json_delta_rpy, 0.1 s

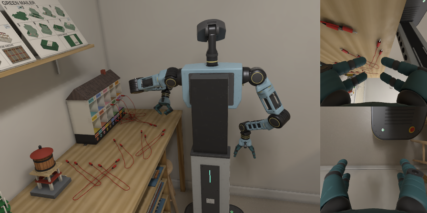R 265 -199 658, 0 0 -100, 0 100 0, 112, tips 19 -66 131, 19 66 131, -19 66 131, -19 -66 131. L 258 376 944, -59 6 -81, -10 -99 0, 26, tips 19 21 109, 19 -21 109, -19 -21 109, -19 21 109. Base. Camera -1376 -122 1681, 89 28 -36, 27 -96 -8

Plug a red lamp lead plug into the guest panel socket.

{"left": {"position": {"x": 0.2, "y": -2.3, "z": -0.7}, "rotation": {"roll": 0.0, "pitch": -0.4, "yaw": 3.9}}}
